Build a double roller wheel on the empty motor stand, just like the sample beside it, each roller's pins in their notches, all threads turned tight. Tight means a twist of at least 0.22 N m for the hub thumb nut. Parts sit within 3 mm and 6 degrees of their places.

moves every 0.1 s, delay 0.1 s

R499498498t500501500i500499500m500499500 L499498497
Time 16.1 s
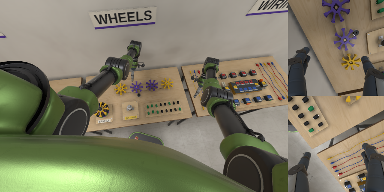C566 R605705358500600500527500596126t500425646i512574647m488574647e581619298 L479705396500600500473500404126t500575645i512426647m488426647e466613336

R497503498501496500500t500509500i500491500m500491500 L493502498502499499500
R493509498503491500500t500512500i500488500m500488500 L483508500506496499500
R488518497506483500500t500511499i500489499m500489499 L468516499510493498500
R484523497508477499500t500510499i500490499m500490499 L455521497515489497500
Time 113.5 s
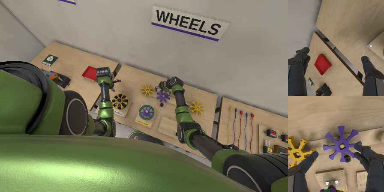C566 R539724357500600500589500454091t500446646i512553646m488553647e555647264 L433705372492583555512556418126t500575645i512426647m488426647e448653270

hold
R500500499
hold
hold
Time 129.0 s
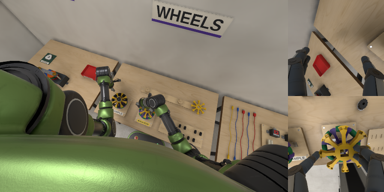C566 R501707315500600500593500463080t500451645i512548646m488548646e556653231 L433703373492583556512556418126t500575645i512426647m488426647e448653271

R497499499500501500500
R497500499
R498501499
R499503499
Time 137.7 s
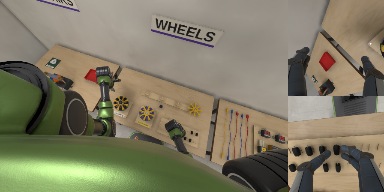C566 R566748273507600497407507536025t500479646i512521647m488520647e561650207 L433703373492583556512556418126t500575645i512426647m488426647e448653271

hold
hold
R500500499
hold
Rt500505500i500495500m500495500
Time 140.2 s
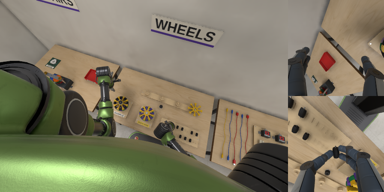C566 R540731284500600509410504456012t500485645i512514647m488513647e575648207 L433703373492583556512556418126t500575645i512426647m488426647e448653271

R464482515503466503500
R464482515502466504500
R464484516502465504500
R464486516501465504500
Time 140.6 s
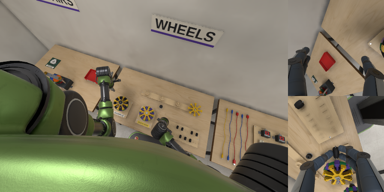C566 R527725290492599510436503424012t500485645i512514647m488513647e577648209 L433703373492583556512556418126t500575645i512426647m488426647e448653271

R464489517501466504500
R464492517501466505500
R465496516500467505500
R467500515500469504500
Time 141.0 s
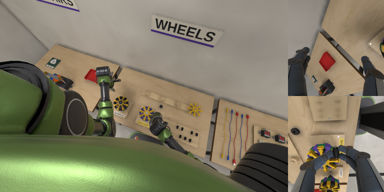C566 R514722296484598506473501404012t500485645i512514647m488513647e574649211 L433703373492583556512556418126t500575645i512426647m488426647e448653271

R475507512500477503500
R485513507500485502500
R494512502
hold
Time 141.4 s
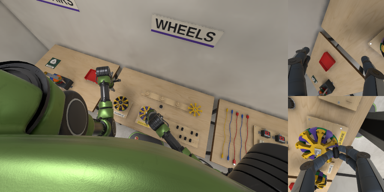C566 R506724300480598500499500400012t500485645i512514647m488513647e569651215 L433703373492583555512556418126t500575645i512426647m488426647e448653271

hold
hold
hold
R499500498501499500500
R499501497
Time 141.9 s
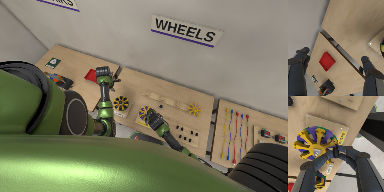C566 R506725300479598500500500400012t500485645i512514647m488513647e568651215 L433703373492583556512556418126t500575645i512426647m488426647e448653271

hold
R500502498500499500500
R500502498
R500503499
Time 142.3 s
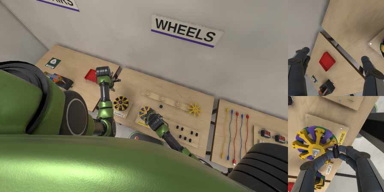C566 R506726299479598500501501400012t500485645i512514647m488513647e569651215 L433703373492583556512556418126t500575645i512426647m488426647e448653271

R500503499
R501503499500500499500
R501504499500500496500
R499504499500500492500
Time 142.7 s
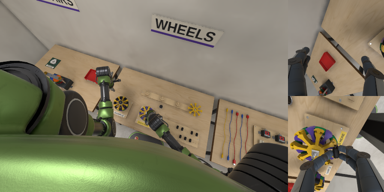C566 R506727299480598500502500400012t500485645i512514647m488513647e568651215 L433703373492583555512556418126t500575645i512426647m488426647e448653271

R498503499501500489500
R497502499501500488500
R497503499500500488500
R498503499500500490500
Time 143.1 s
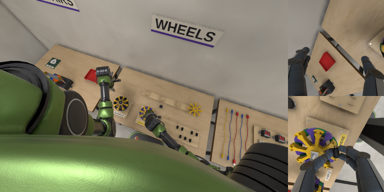C566 R505728300491600501502501400012t500485645i512514647m488513647e567652219 L433703373492583555512556418126t500575645i512426647m488426647e448653271

R498502499500500493500
hold
hold
hold
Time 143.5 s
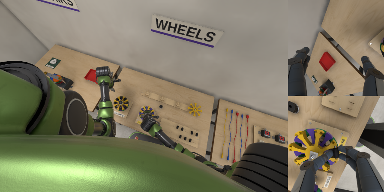C566 R505729299501600500502500400012t500485645i512514647m488513647e565652223 L433703373492583555512556418126t500575645i512426647m488426647e448653271

Rt500507498i500494498m500494498
Rt500502499i500498499m500498499
Rt500499500i500501500m500501500
Rt500498500i500502500m500502500
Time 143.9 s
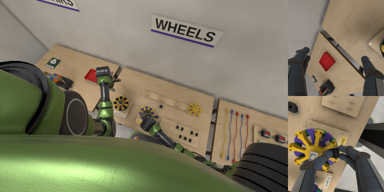C566 R505729299501600500502500400013t500484645i512514647m488514647e565652223 L433703373492583556512556418126t500575645i512426647m488426647e448653271

Rt500497500i500503500m500503500
Ri500503500m500503500
Ri500503500m500503500
hold
R501497499
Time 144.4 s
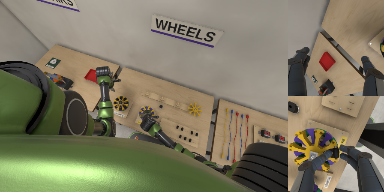C566 R505729299501600500502500400020t500481646i512518647m488517647e565652223 L433703373492583555512556418126t500575645i512426647m488426647e448653271

R503488498500502500500
R507479496500505500500
R518480491501514500500
R530487485501524500500
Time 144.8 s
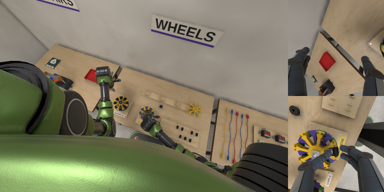C566 R506725299500600500498500400021t500481646i512518647m488518647e566652222 L433703373492583556512556418126t500575645i512426647m488426647e448653271

R539496481501531500500
R543501480501534500500
R544505480501535499500
R543508481501535499500
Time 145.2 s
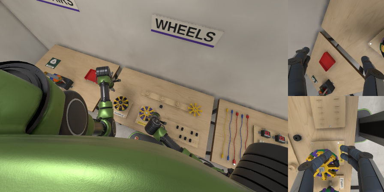C566 R520723293500600501462501407021t500481646i512518647m488518647e571651216 L433703373492583556512556418126t500575645i512426647m488426647e448653271

R543510480501535499500
R543512480501534499500
R543514480501534498500
R543515480501534498500
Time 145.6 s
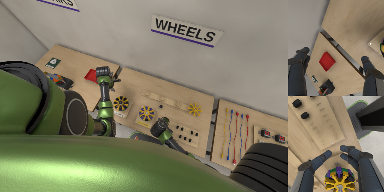C566 R535727286501600502427502431021t500481646i512518647m488518647e574649210 L433703373492583555512556418126t500575645i512426647m488426647e448653271

R543515480501535498500
R543515480500535498500
R543514480500535499500
R542514480500534499500
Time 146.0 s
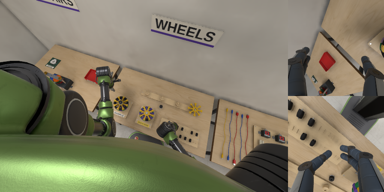C566 R550733280504600502405504468021t500481646i512518647m488518647e573647204 L433703373492583556512556418126t500575645i512426647m488426647e448653271

R543514480500534498500
R543515480500534498500
R542514481500534498500
R539514482500531498500
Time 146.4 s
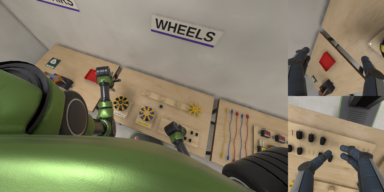C566 R565738273505600500401505509021t500481646i512518647m488518647e565647199 L433703373492583556512556418126t500575645i512426647m488426647e448653271

R529517486500524498500
R519518491500515499500
R509514496500507499500
hold
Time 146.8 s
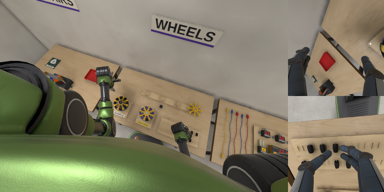C566 R575744269506600498407506536021t500481646i512518647m488518647e556648200 L433703373492583556512556418126t500575645i512426647m488426647e448653271

hold
R500500499500500500500
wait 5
R499500500
hold
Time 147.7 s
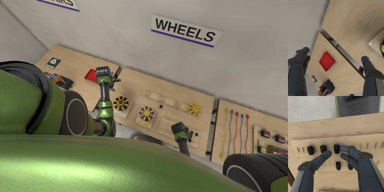C566 R576745268506600498407507537021t500481646i512518647m488518647e555648201 L433703373492583556512556418126t500575645i512426647m488426647e448653271

hold
hold
R501505499500499500500t500498500i500502500m500502500
R501511499500498500500
R501514499t500498500m500502500
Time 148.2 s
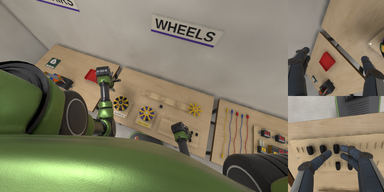C566 R576745269506600498407507537021t500480646i512519647m488518647e556648201 L433703373492583556512556418126t500575645i512426647m488426647e448653271

R500513500
R500509499
hold
hold
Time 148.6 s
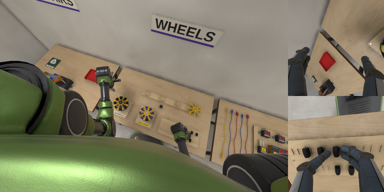C566 R576750269506600498407507536025t500479646i512520647m488520647e556649204 L433703373492583556512556418126t500575645i512426647m488426647e448653271

hold
Rt500504500i500495500m500495500
Rt500505500i500494500
Rt500505500i500494500m500494500
Rt500505500i500494500m500494500
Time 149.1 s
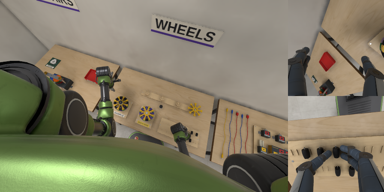C566 R576750269506600498407507535019t500481646i512517647m488517647e556649204 L433703373492583556512556418126t500575645i512426647m488426647e448653271

Rt500505500i500494500m500494500
Rt500501499i500498499m500499499
Rt500504498i500497498m500497498
Rt500508496i500495497m500494497
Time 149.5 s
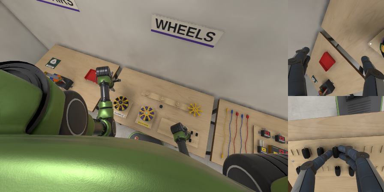C566 R576750269506600498407507535013t500484646i512513648m488514647e556649204 L433703373492583556512556418126t500575645i512426647m488426647e448653271

R500498500t500510496i500494497
R497488501500499500500t500509497i500493498m500494498
R492478503501497500500
R476472509502490500500i500493498m500493498
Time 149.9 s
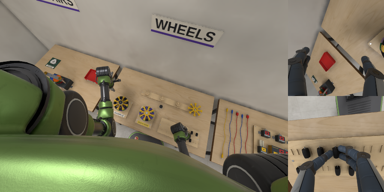C566 R576749269506600498407507535012t500485645i512513646m488514647e556649203 L433703373492583556512556418126t500575645i512426647m488426647e448653271

R459472516504483500500t500508497
R445474522504477501500
R440476525505475501500
R438476526505474502500
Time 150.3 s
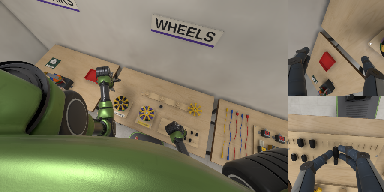C566 R564740274507600502402506519012t500485645i512513647m488514647e565648201 L433703373492583556512556418126t500575645i512426647m488426647e448653271

R437476526505474502500
R437476526504474503500
R437476526504474503500
R437477526504474503500
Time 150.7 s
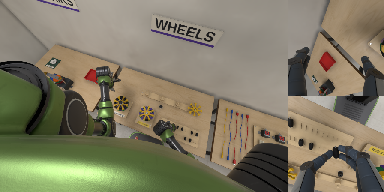C566 R542731283504599510401505488011t500485645i512513647m488514647e572649210 L433703373492583555512556418126t500575645i512426647m488426647e448653271

R437479526504473504500
R437482526504473504500
R437485526504473504500
R438490526503474504500
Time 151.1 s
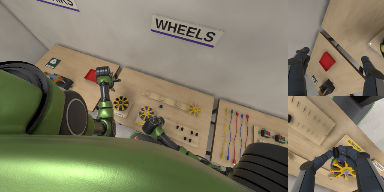C566 R520724293496599514410502457011t500485645i512513647m488514647e568652220 L433703373492583555512556418126t500575645i512426647m488426647e448653271

R442496525503476504500
R456505519502481504500
R473513511501488503500
R488512504
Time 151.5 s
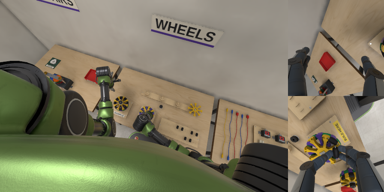C566 R499722302488598515426501433011t500485645i512513647m488514647e560653229 L433703373492583555512556418126t500575645i512426647m488426647e448653271

hold
hold
hold
R501500499
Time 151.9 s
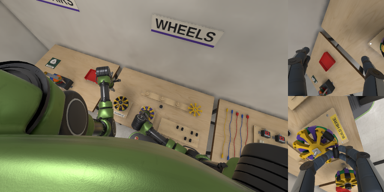C566 R496725303486598514429500429011t500485645i512513647m488514647e558653230 L433703373492583556512556418126t500575645i512426647m488426647e448653271

hold
R500501498
R499502498501500500500
R499503497
R500504498
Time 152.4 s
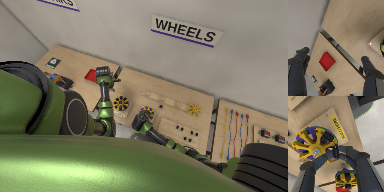C566 R496726303485598515429500429011t500485645i512513647m488514647e558653230 L433703373492583555512556418126t500575645i512426647m488426647e448653271

R501504498
R502503498499500499500
R501503499497500497500
R500503500495500495500
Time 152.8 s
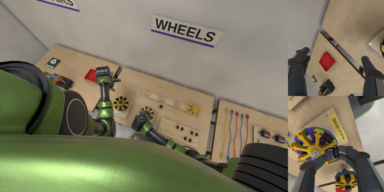C566 R496727303486598515429500429011t500485645i512513647m488514647e558653230 L433703373492583556512556418126t500575645i512426647m488426647e448653271

R498503501493500493500
R498503501492500492500
R498503501491500491500
R499503501492500492500
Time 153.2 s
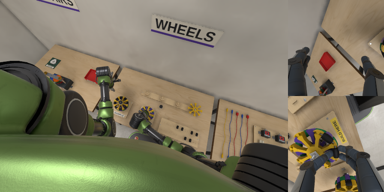C566 R495728303493599507429500429011t500485645i512513647m488514647e553653234 L433703373492583556512556418126t500575645i512426647m488426647e448653271

hold
hold
hold
hold
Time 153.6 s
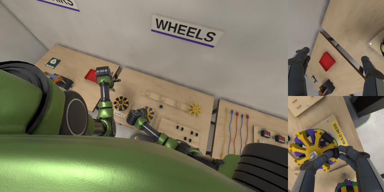C566 R495729303500600500429500429011t500485645i512513647m488514647e548653238 L433703373492583555512556418126t500575645i512426647m488426647e449653271

hold
R501500498
hold
hold
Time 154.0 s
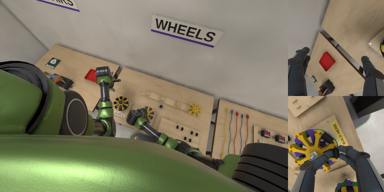C566 R495729303500600500429500429011t500485645i512513647m488514647e548653238 L433703373492583556512556418126t500575645i512426647m488426647e448653271

hold
Rt500504499i500496499m500496499
Rt500501500i500499500m500499500
Rt500498500i500502500m500502500
Rt500497500i500503500m500503500
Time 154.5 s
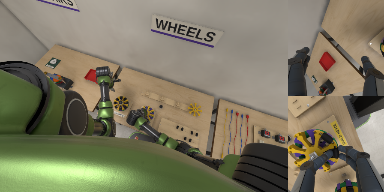C566 R495729303500600500429500429013t500484645i512514647m488514647e548653238 L433703373492583556512556418126t500575645i512426647m488426647e448653271

Ri500503500m500503500
Rt500498500
Rt500499500i500503500m500502500
hold
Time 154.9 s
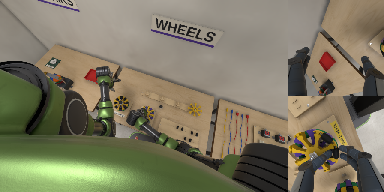C566 R495729303500600500429500429019t500481645i512517647m488517647e548653238 L433703373492583555512556418126t500575645i512426647m488426647e448653271

R503493498500501500500i500501500
R506481498500502500500
R520475495500508499500
R540478491501517499500
R558488487501525499500
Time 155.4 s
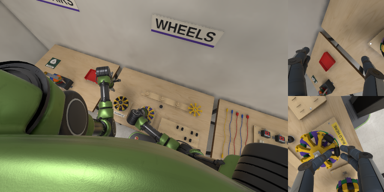C566 R498725303500600500427500431020t500481645i512518647m488518647e550653236 L433703373492583555512556418126t500575645i512426647m488426647e448653271

R569499484501530499500
R571509484501531498500
R571516484501531498500
R569521485501530497500
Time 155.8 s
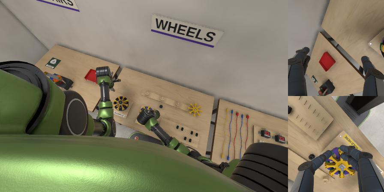C566 R519723298501600501409502459020t500481645i512518647m488518647e560653227 L433703373492583556512556418126t500575645i512426647m488426647e448653271

R569524485500529497500
R568525485500529497500
R568525485500529498500
R567525484500529498500
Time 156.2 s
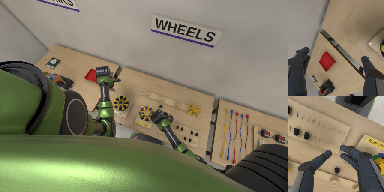C566 R544731293504600500400504494020t500481645i512518647m488518647e563652219 L433703373492583556512556418126t500575645i512426647m488426647e448653271

R566525485500529498500
R556525487500524497500
R539525492500517498500
R522520496500509498500
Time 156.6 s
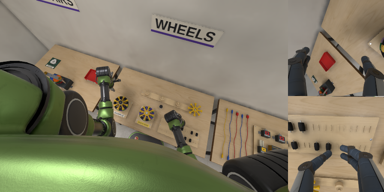C566 R567740288505600498404505528020t500481645i512518647m488518647e558652215 L433703373492583556512556418126t500575645i512426647m488426647e448653271

hold
R503504499
hold
hold
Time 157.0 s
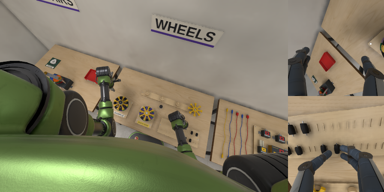C566 R572745287506600497407507536020t500481645i512518647m488518647e556652217 L433703373492583555512556418126t500575645i512426647m488426647e448653271

hold
hold
hold
R499500500
hold
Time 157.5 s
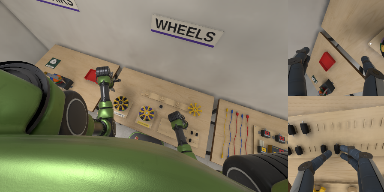C566 R572745287507600497407507536020t500481645i512518647m488518647e556652218 L433703373492583556512556418126t500575645i512426647m488426647e448653271

hold
hold
R500505500t500497500i500502499m500502499
R500510500
R500514500t500498500i500502500m500502500
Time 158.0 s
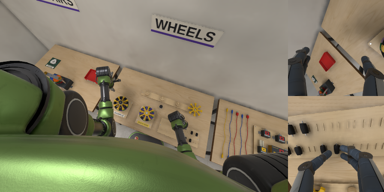C566 R572745287507600497407507536021t500480645i512519647m488518647e556652218 L433703373492583556512556418126t500575645i512426647m488426647e448653271

R500513500
R500509500
hold
hold
